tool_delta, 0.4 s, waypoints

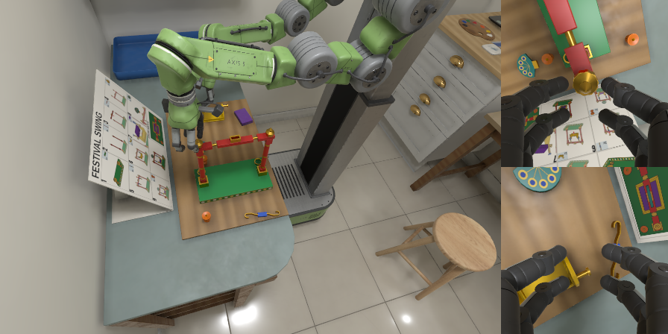R -156 694 731, -29 94 -17, -95 -28 12, 34, tips 18 -25 146, 18 25 147, -18 25 146, -18 -25 146. L -120 550 435, 0 100 0, -11 0 -99, 32, tips 19 24 147, 18 -24 147, -18 -23 146, -18 24 146. Base. Camera 813, 6 84 54, 100 -8 0

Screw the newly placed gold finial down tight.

R500500500500500500501t500499500i500500499m500500500r500501500 L507514501501500393501t500499500i500500500m500501499r500500500 B500501500
